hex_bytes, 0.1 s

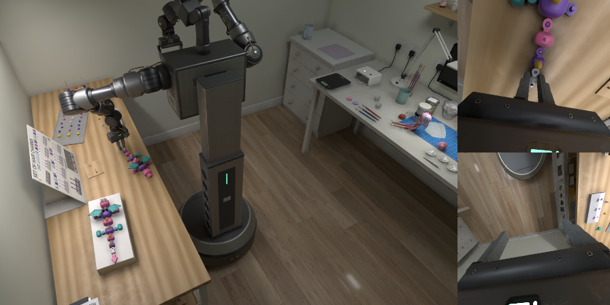R -330 882 1760, 0 100 0, -89 0 -45, 110. L -627 1282 1437, 0 100 0, -74 0 -67, 16. Base. Camera 1299, 0 68 73, 100 0 0

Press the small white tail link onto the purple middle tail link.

8008008008008008000007FD80281A800800800FFF800800800
